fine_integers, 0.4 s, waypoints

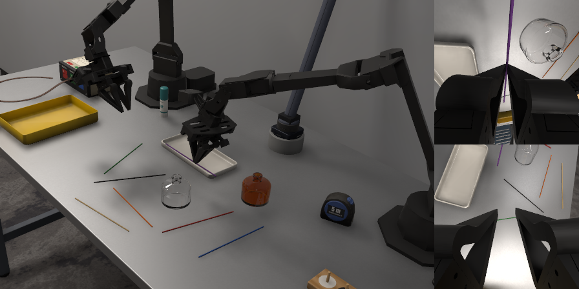R 391 -235 145, -4 57 -82, 95 27 14, 25. L 342 -4 85, 19 -27 -95, 98 5 18, 2. Camera 1062 784 729, -62 -62 -49, -73 68 6
39106,-23471,14464,-15705,-21660,-6460,2468,34209,-388,8475,19686,20105,-875,172

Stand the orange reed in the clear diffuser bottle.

41796,-19820,13231,-7478,-27814,-6723,2449,34564,301,12690,23412,13003,5334,0
